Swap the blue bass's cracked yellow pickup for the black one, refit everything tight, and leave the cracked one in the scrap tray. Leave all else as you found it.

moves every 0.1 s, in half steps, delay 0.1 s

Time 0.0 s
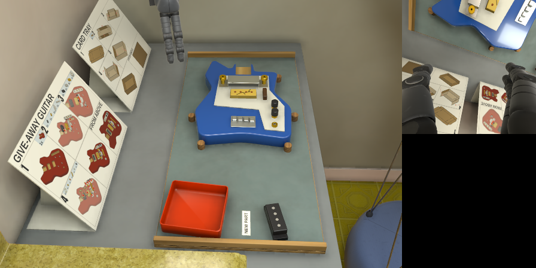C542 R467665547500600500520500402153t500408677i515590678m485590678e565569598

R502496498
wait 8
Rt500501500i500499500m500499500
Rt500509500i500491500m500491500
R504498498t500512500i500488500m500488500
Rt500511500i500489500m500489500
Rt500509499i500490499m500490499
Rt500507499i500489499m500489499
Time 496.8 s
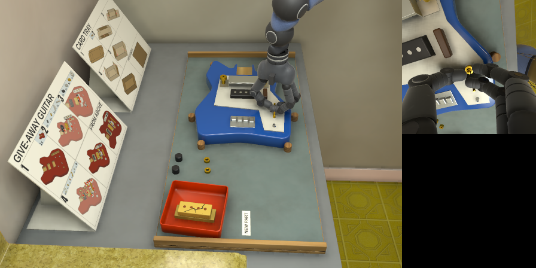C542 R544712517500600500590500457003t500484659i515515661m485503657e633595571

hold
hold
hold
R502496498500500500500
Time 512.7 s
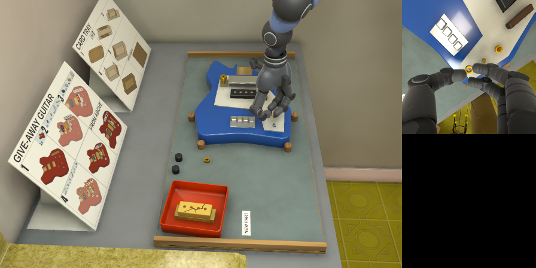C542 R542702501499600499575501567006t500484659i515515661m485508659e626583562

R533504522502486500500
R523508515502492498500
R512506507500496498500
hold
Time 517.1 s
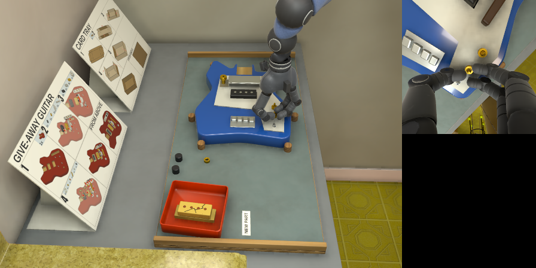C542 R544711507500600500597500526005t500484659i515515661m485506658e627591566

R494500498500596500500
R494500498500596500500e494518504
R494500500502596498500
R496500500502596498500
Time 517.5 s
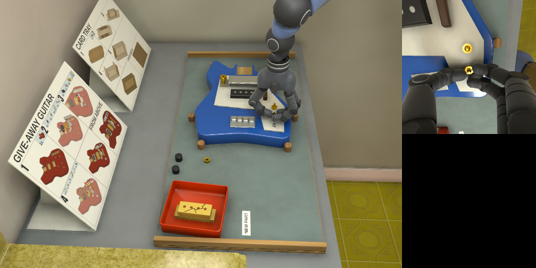C542 R542711507500600500590500455005t500484659i515515661m485506658e626593567

R496500500500596500500e500518506
R496500502500598500500
R498500502502592500500t500504498i500493497e500514506
R498500500502568500500t500501499i500498499e500494498
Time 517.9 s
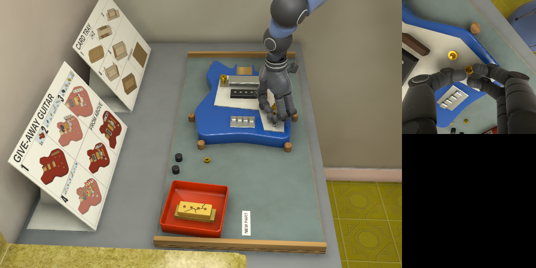C542 R542711508500600500539500408005t500484659i515515661m485506658e626596568

R500500500500536500500t500499500i500501500m500501500e501478490
R500500498500504500500t500497500i500503500m500503500
R500500496500476500500t500496500i500504500m500504500
R502498494500442500500t500495500i500505500m500506500e500492498
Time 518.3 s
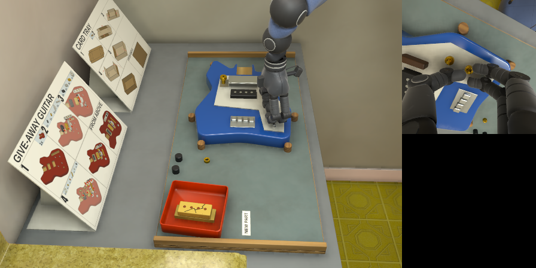C542 R541712508501600500537500407011t500481659i515518661m485509658e625593566

R504496494500416502500t500498500i500503500m500509501
R506496492500408502500i500501500m500508502e504486496
R506496494500408500500m500506502e504500502
R506496494500408500500i500499499
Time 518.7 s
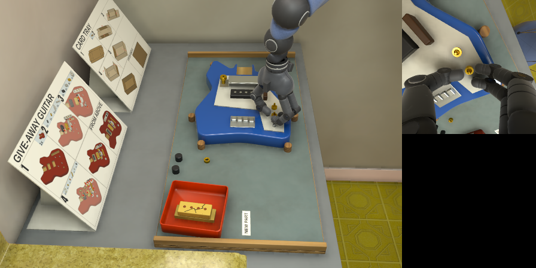C542 R542711507500600501588500452017t500479659i515520661m485518660e626590565

R506498496498406500500
R506498496498404500500e506492500
R508496496500406500500m500501500
R508496498500406502500
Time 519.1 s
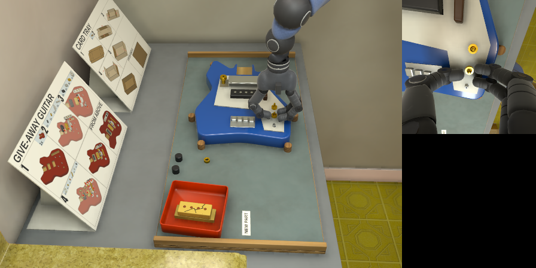C542 R544711507500600500598500522017t500479659i515519660m485519660e627588565

R506496500500404502500e508490498
R506498502500410500500t500505500i500496500m500496500
R504498500500436500500i500495500m500495500
R502498498500468500500t500505500
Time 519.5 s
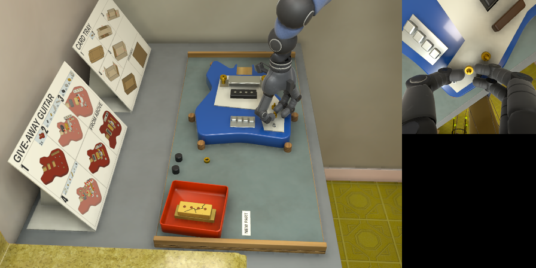C542 R544711507500600500573500568012t500483659i515516660m485516660e628586564

R502496498500488500500t500501500i500495500m500495500
R502496498500496500500t500499499i500499500m500495500
Ri500500499m500495500
Ri500501499m500495500
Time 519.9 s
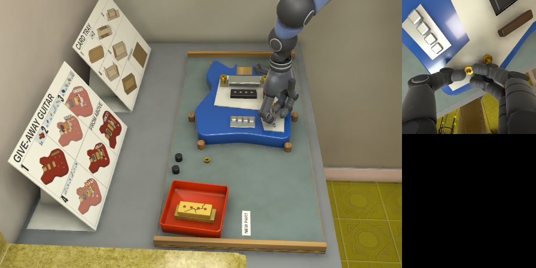C542 R545711507500600500569500573008t500482659i515515660m485511660e628586564

R500498498500502500500t500501500i500498500m500500499
R500498496500510500500t500503499i500497499m500500499e500500500
R500498496500524500500t500505499i500495499m500499499
R498498496500552500500t500505498
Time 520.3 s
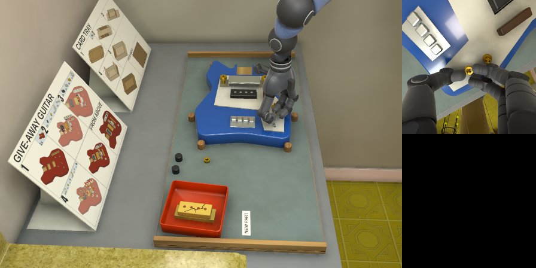C542 R544711507500600500578500562006t500483659i515515660m485509659e628586564

R496498494502580500500i500495498m500498499e496516506
R496498496502592500500t500506497i500493497m500498499
R496498496500596500500m500498499e494518506
R496498498500594500500m500498499
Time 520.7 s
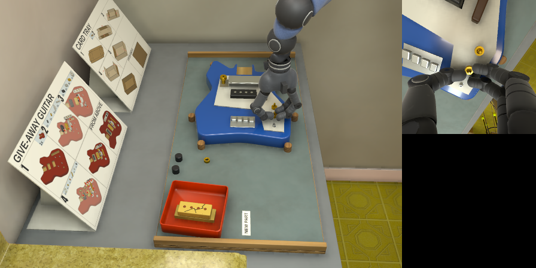C542 R543711507500600500600500507005t500484659i515515661m485507658e627589565

R496498498500594498500
R496498498500596498500e494518504
R496498500502598500500
R496498500502598500500t500507496i500492496m500499500
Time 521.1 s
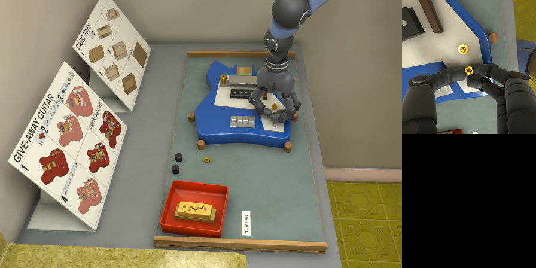C542 R542711507500600500579500439004t500484659i515515661m485506658e626592566

R496498502502600500500e498518508
R498498502500590500500t500504498i500494498
R498498500500564500500t500501499i500498499m500501500
R500498498500532500500t500499500i500501500m500502500
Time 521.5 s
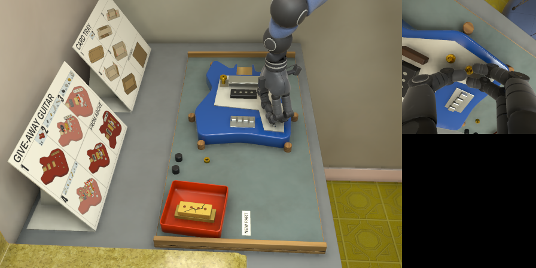C542 R542711508500600500528500404004t500484659i515515661m485505658e626595568

R500498496502502500500t500497500i500503500m500503500
R500498494500472500500t500496500i500504500m500504500e498494496
R502498494500438500500t500494500i500506500m500508501
R504496494500414500500t500498500i500502500m500510502
